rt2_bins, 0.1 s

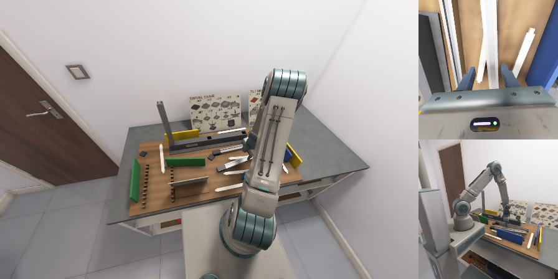R 461 -203 109, 16 -2 -99, -97 -19 -15, 54. Base. Head -11 49. Camera 0 135 854, 64 -13 -76, -20 -98 0

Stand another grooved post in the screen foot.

0 128 128 117 128 128 128 129 128 128 128 128 128
